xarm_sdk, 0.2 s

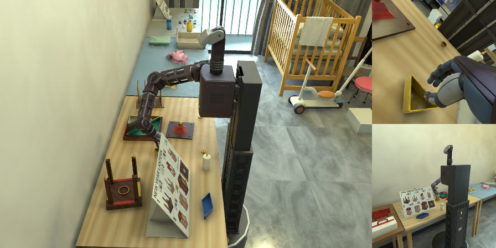R 326 -31 55, 0 0 -100, -100 -6 0, 16, tips 13 26 104, 20 53 105, 5 56 105, -8 34 55, -18 33 50. Base. Camera 184 1334 1226, 0 -81 -59, -100 -2 2
arm.set_servo_cartesian([326.3, -31.0, 55.4, 179.8, 0.1, -86.6])
arm.set_gripper_position(168)
arm.move_thumb(12.7, 26.1, 103.9)
arm.move_index(19.8, 53.3, 104.8)
arm.move_middle(5.2, 56.0, 104.6)
arm.move_ring(-8.4, 33.8, 54.9)
arm.move_little(-17.7, 33.0, 49.6)
base.move(0.0, 0.0, 0.0)

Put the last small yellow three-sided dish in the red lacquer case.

arm.set_servo_cartesian([326.6, -29.9, 50.5, 180.1, -0.4, -86.2])
arm.set_gripper_position(202)
arm.move_thumb(12.3, 23.4, 104.6)
arm.move_index(20.2, 55.4, 105.1)
arm.move_middle(5.2, 54.7, 104.8)
arm.move_ring(-8.4, 33.8, 56.1)
arm.move_little(-17.6, 32.0, 50.0)
